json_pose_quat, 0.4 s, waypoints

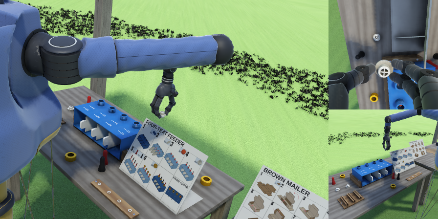R 756 -412 279, 1 0 -100, -83 56 0, 30, tips 0 -28 176, 15 26 178, -15 24 177. Base. Camera -868 -838 1093, 88 23 -43, 31 -94 14
{"arm": {"position": [0.756, -0.412, 0.279], "rotation": [0.003, -0.468, 0.884, 0.000], "gripper": 0.030, "thumb": [0.000, -0.028, 0.176], "index": [0.015, 0.026, 0.178], "middle": [-0.015, 0.024, 0.177]}, "base": [0.000, 0.000, 0.000]}

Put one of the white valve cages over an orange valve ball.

{"arm": {"position": [0.764, -0.319, 0.286], "rotation": [0.001, -0.468, 0.884, 0.000], "gripper": 0.016, "thumb": [0.000, -0.019, 0.173], "index": [0.015, 0.019, 0.176], "middle": [-0.015, 0.019, 0.176]}}
